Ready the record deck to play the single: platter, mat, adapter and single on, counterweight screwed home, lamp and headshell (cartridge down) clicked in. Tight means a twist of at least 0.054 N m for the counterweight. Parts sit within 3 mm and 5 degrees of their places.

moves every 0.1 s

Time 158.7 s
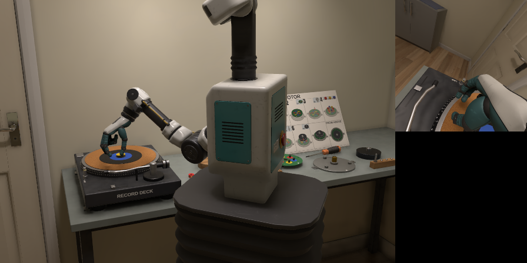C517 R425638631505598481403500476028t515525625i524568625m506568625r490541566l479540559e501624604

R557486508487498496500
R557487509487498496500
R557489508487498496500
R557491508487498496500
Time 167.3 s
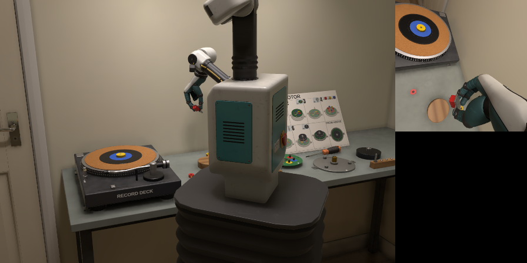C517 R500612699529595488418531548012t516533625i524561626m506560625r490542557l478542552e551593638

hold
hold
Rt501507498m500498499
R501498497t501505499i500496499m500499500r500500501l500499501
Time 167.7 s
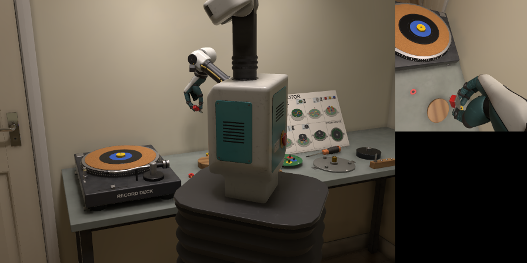C517 R500612699529595488418531548012t516533625i523561625m506559625r490542557l478542552e551593638

Rr500500502
hold
Rm500499499l501500501
hold
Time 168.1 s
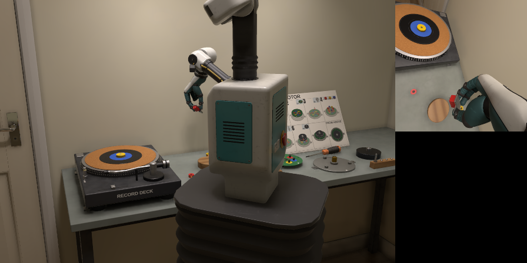C517 R500612699529595488418531548013t516532625i524561626m506560625r490542559l478541554e552593638

hold
B501505502
B503515506
B506525510
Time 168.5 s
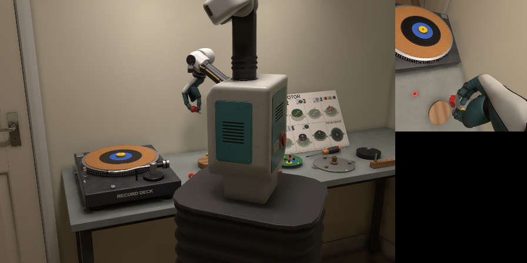C517 R497612696529595488417531547013t516532625i524561626m506560625r490542559l479541554e549592636

B508535514
R497497495 B510543518
B512551521
B513557523
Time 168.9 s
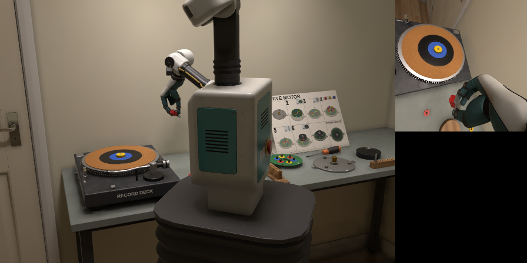C517 R474612677530595490415531542013t516532625i524561626m506560625r490542559l479541554e532592622

B513562525
Rt500506499r500499500 B513563526
B514565527
B514565527
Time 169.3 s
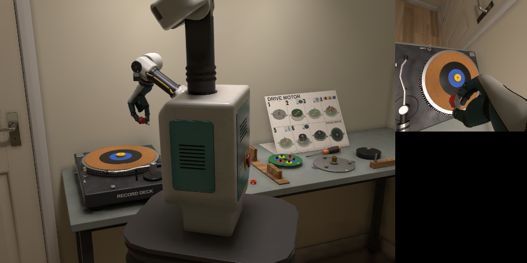C517 R444612648531595493412531535013t516533625i524561626m506560625r490541559l479541554e507592599

B513563526
B513559524
B512554522
B510546519
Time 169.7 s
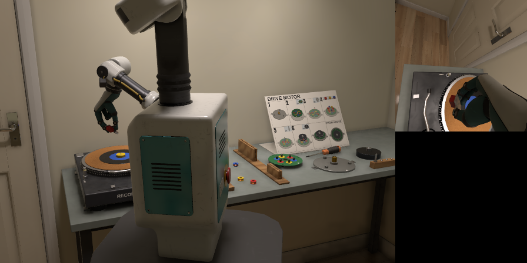C517 R419611621531595495409531529013t516533625i524561626m506560625r490541559l479541554e485592576

B508538516
B507529512
B505520508
B502510504
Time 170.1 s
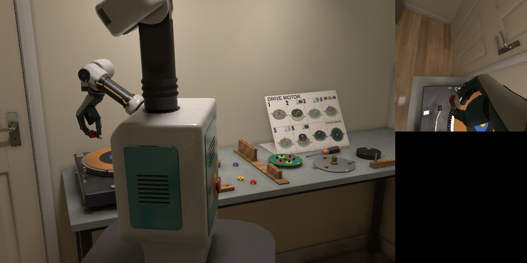C517 R409612608531595496409531526013t516533625i524561626m506560625r490541559l479541554e475592563

hold
hold
hold
hold
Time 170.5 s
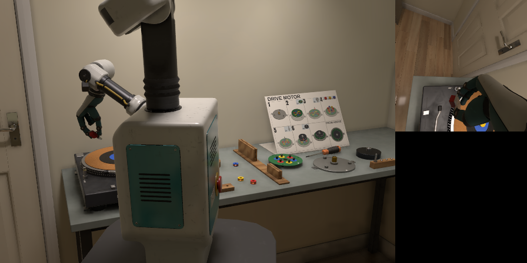C517 R410612609531595496409531526013t516533625i524561626m506560625r490541559l479541554e474592562

hold
hold
hold
hold
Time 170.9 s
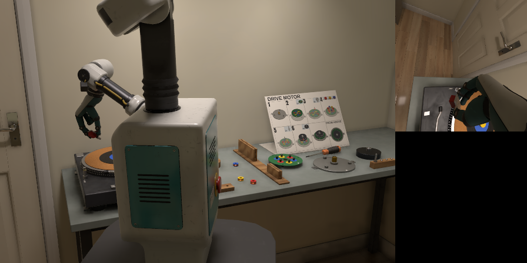C517 R409612608531595496409531526013t516533625i524561626m506560625r490541559l479541554e474593562

hold
hold
R499497500501501500500
R497497502503503499500
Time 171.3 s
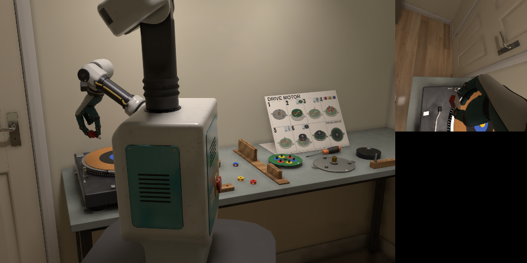C517 R409611609531595497409531527013t516533625i524561626m506560625r490541559l479541554e473593562

R493497507506506498500
R490496510509508497500
R487496512511510496500
R485497513513512496500t500507498i499495498m500499500
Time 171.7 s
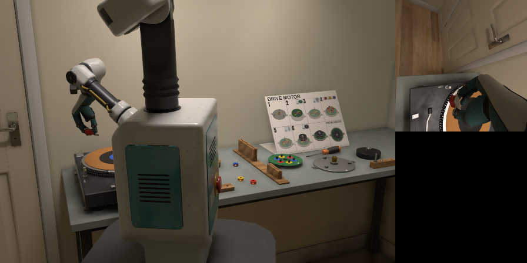C517 R404611614535593504415530542013t515533625i524561626m506560625r490541559l479541554e461597557

R485500512515513495500t501508497i499494498r500501499
R487503509515514495500m500498500l500500499
R490508505515514495500r500501498
R492513501515513495500
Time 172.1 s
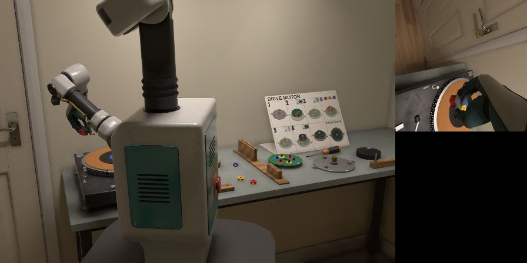C517 R399613618544589515427525564012t515533624i524561625m506560626r490542558l478541553e448600550

R495520496515513495500m500498499
R497524491515513495500
R500530487515513495500t501505499i499495499m500499500
R501534483515513495500m500499500r500500501
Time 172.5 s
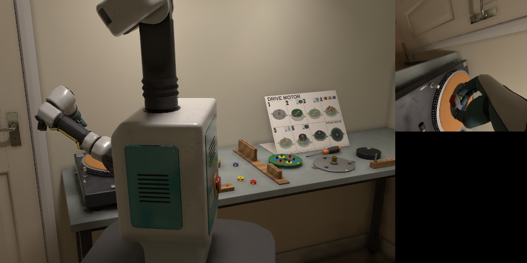C517 R398625615553581524443514581012t515533624i524561626m506560626r490542558l478541553e445611542

R504538479514514495500t501506498
R505541476514513495500t501508498m500498499
R506538478512511496500i499495498r500500499
R505532481510510497500
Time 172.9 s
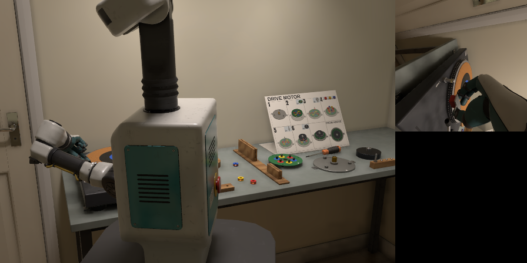C517 R400641606563573528459501591012t515533624i524561626m506560625r490542558l478541553e446623532

R504522486507507498500
R503513490504504498500
R502505495502502499500t501506498
Rt501505499m500499500r500500501
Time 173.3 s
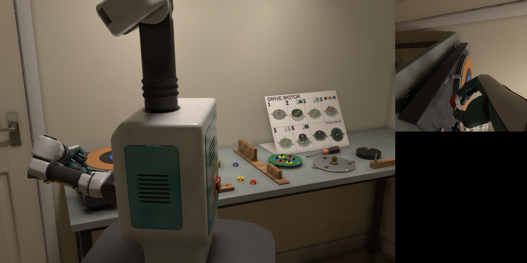C517 R401647603566570528464497593012t515533624i524561625m506560625r490542558l478541553e446627527

R501497499i499496499
Rl501500501
hold
R502499499
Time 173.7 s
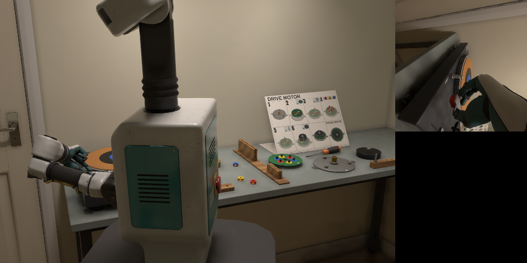C517 R401647603566570528464497593013t515533625i524561626m506560626r490542559l479541553e446627527

R503499500501500501500
R505499501
R507499501501501501500
R508500501
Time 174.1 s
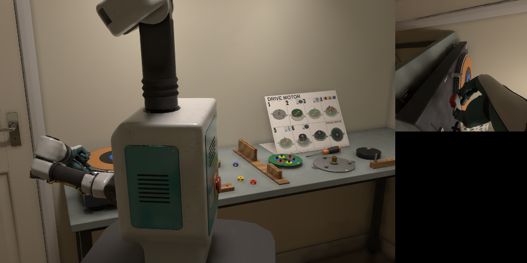C517 R403647604565570528465495593013t515533625i524561626m506560626r490542559l479541554e448628528

R507499501501501501500
R505498500
R504498499
hold
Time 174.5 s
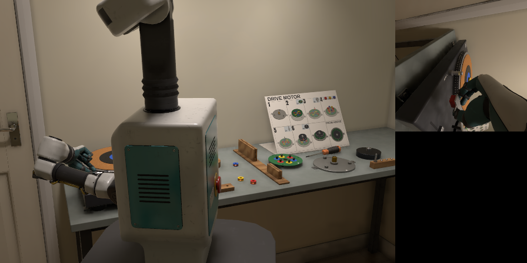C517 R405648604565571528465494594013t515533625i524561626m506560626r490542559l479541554e450628529

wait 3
R502498500
R503498500
R504498500499499500500
R504497500
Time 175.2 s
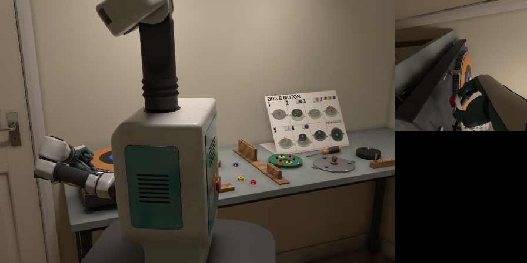C517 R406648605565571528465495593013t515533625i524561626m506560626r490542559l479541554e451628529

R504497501500500500500
R504498500
hold
hold
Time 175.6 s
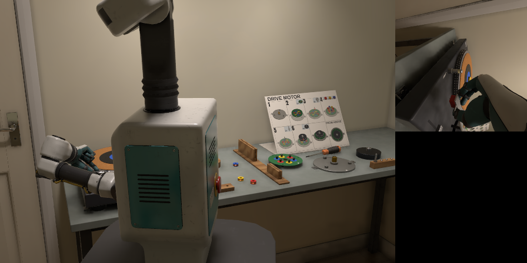C517 R407647605565571528465495593013t516533625i524561626m506560626r490542559l479541554e452629530

hold
R502498499
R503498499
R504498500
R504498500
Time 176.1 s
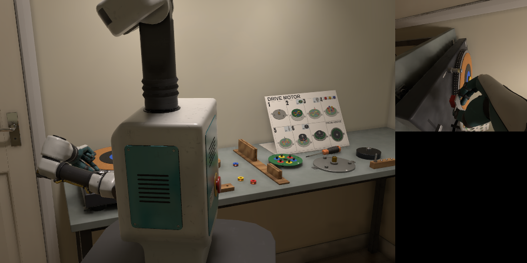C517 R408647606565571528465495593013t516533625i524561626m506560626r490542559l479541554e453629530

R504498500
R503498500
hold
hold
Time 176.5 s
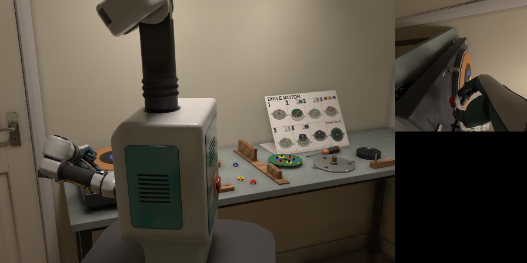C517 R408648606565571528465495593013t516533625i524561626m506560626r490542559l479541554e454629531

hold
hold
R502497500
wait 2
Rt501507498i499495498m500499499
Rm500498499
Rt501506499i499496499
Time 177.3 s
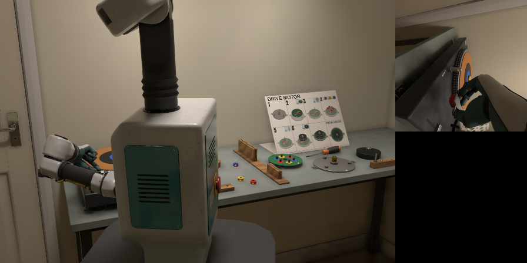C517 R409647606565571528465495593012t516533625i524560625m506559625r490542559l479541554e454629531

Rt500502500i500499500m500500501
Rt500499500i500501500m500502500
Rt500497500i500503500m500504500
Rt500495500i500505500m500506500
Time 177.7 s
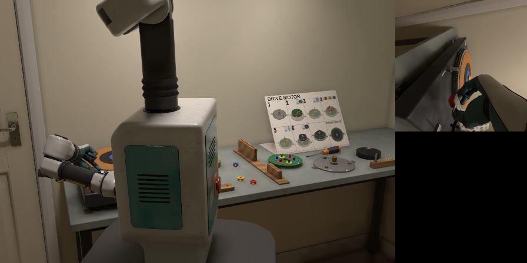C517 R409647606565571528465495593017t517530625i524563625m506562625r490542559l479541554e454629531

Rt499492499i500508500m500508500r500500502l500499502
Rt499495499i500505500l500499504
Rr500497504
Rt499500500m500501500r500498504l500499504
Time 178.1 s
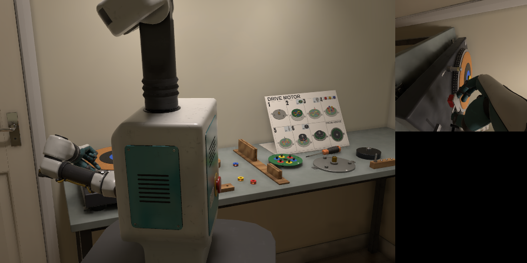C517 R409647606565571528465495593029t516525624i524568626m506569625r490541562l478540557e454629531

R501496499l500500502
R501494499r500500502
R501490498500500499500r500500502l501500501
R499487497501500498500
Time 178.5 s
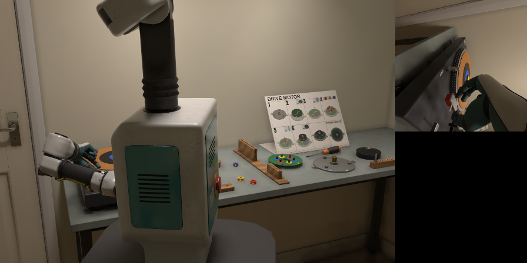C517 R409645606566570528465495593029t515525624i524568626m506569625r490540565l479539559e454628531

R494486494501500496500
R490490491502501493500
R486495488503501488500
R484501485504501485500
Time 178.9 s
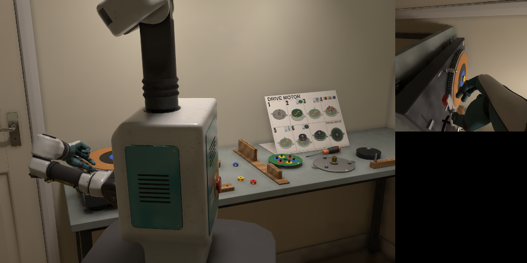C517 R404642603574560530465497594029t515525624i524568626m506569625r490540566l479539560e446627527

R485507485504501483500
R488511487504501484500
R494512490503500487500
R499510493502500491500
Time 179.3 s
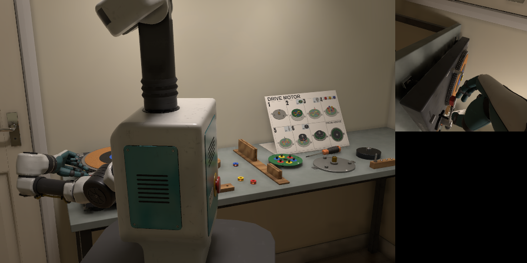C517 R400646598586541531466500594029t515525624i524568626m506569625r490540566l479539560e436623521

R502506496502500494500
hold
R501499499
R501498499500500500500
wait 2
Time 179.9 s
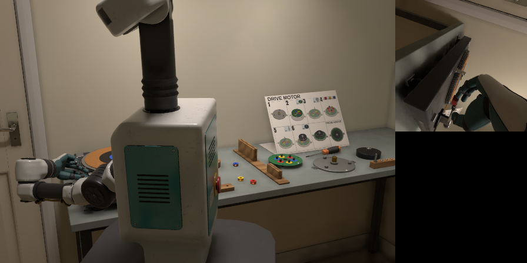C517 R400648598587537532466500594029t515525624i524568626m506569625r490540566l479539560e435623520

R502499499
R503499499
R505499500
R506498500
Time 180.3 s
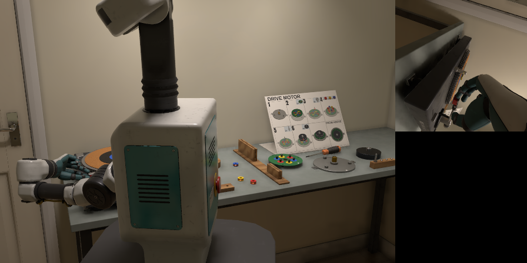C517 R401648598587537532466500594029t515525624i524568626m506569625r490540566l479539560e436624520

R506498501
R505499500
R504498500
R505498500
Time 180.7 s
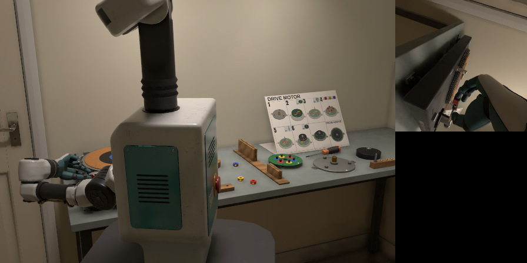C517 R402648598587538532466500594028t515525624i524568625m506569625r490540566l479539560e437625520

hold
Ri499501500
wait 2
R505498500
R507498501
R510498502
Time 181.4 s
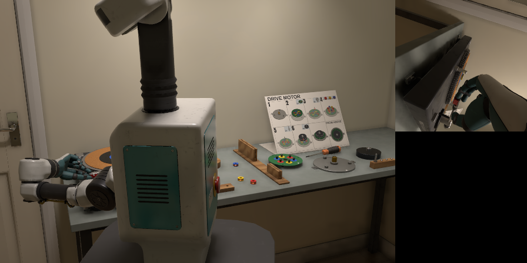C517 R402648598587538532465500594028t515525624i524568625m506569625r490540566l479539560e438625520

R513498503
R516499504i499502501
R518499505
R519499505i499502502
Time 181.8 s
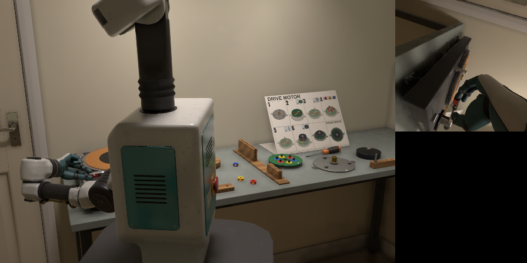C517 R403648599586539534463500593028t515525624i524567624m506569625r490540566l479539560e440627521

R519499505
hold
Ri498503502
R517500504
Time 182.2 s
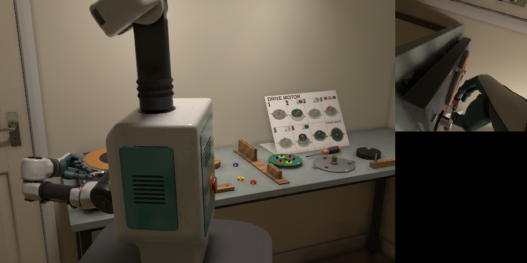C517 R403648599585540535462499593028t515525624i525567625m506569625r490540566l479539560e442628521

R515500504
R511499502i498504502
R506499500i498504502
R501498499
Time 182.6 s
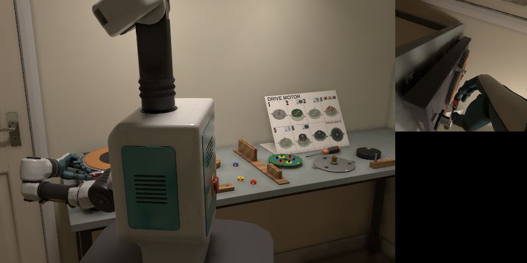C517 R403648598586539533464500593028t515525624i523568626m506569625r490540566l479539560e440627521

R497498498i498504501
R496498497
R496497497
Ri500502500
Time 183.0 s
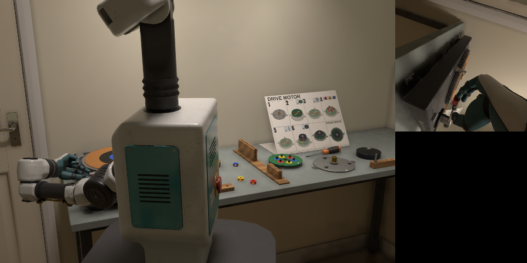C517 R401648598587537532466500594030t515525624i522571627m506569625r490540566l479539560e436623520

Ri501499499
Ri502497499
hold
hold
hold
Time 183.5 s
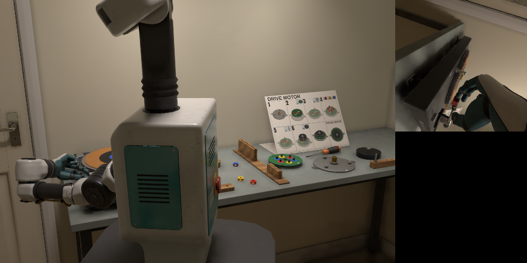C517 R400648598587537532466500594029t515525624i524569626m506569625r490540566l479539560e435623520

R498497498t500488500i500512500m500512500
R494494496t500485500i500516500m500516500
R490489491t500486500
R488482487
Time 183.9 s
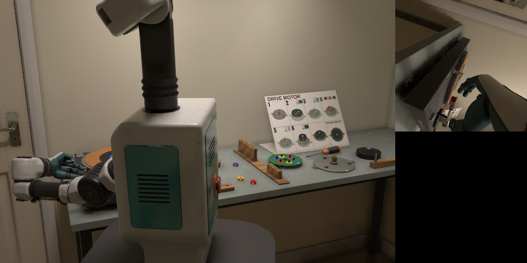C517 R397645596587537532466500594057t515511624i524583626m506584625r490540566l479539560e433621519

R489473482
R492467479
R496466478
R498469480
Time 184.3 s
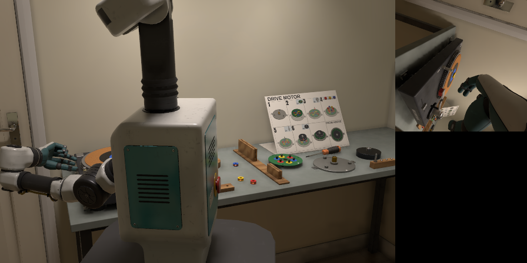C517 R394633587587538532466500594060t515509624i524584626m506584625r490540566l479539560e431621516

R499477485
R500485491
R501492495
hold
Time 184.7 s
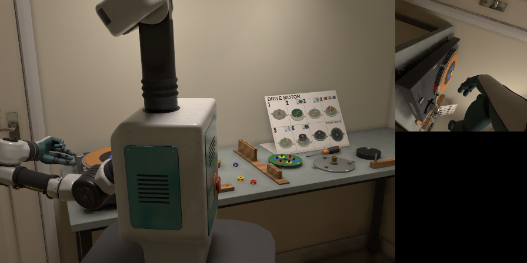C517 R393628584587537532466500594060t515509624i524584626m506584625r490540566l479539560e430621514

hold
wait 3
R500498498
hold
hold
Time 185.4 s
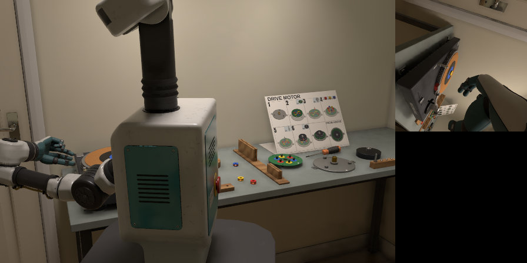C517 R393628584587537532466500594060t515509624i524584626m506584625r490540566l479539560e430621514

hold
hold
hold
hold
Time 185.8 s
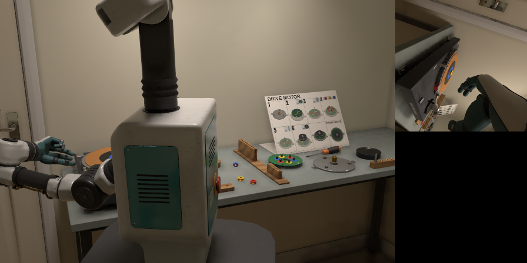C517 R393628584587537532466500594060t515509624i524584626m506584625r490540566l479539560e430621514

hold
hold
hold
hold
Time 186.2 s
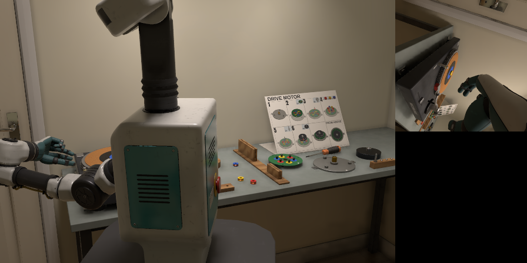C517 R393628584587537532466500594060t515509624i524584626m506584625r490540566l479539560e430621514

done
